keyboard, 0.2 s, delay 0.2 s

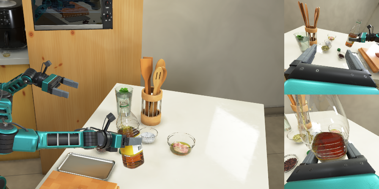R -17 830 1217, 72 37 59, 69 -27 -67, 77. L -301 764 1506, 95 17 -26, -26 0 -96, 94. Camera 1877, 1 46 89, 100 -3 0

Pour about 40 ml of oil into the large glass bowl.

R> a24 r2 w2 i2 q7 j2 x9
